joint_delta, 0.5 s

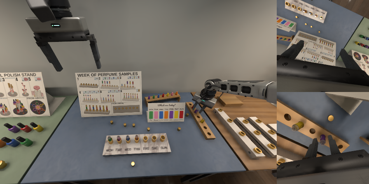R joints 84 62 -115 70 -82 61 -123, 458 -472 52, 0 0 -100, 78 62 0, 32. L joints 120 32 -92 89 -64 104 -120, 431 131 423, 0 0 -100, 0 100 0, 110. Torso joints 445. Base. Camera 124 -13 548, 76 -12 -64, -16 -99 0

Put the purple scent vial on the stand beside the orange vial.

R498500500500500498500471 B500500500
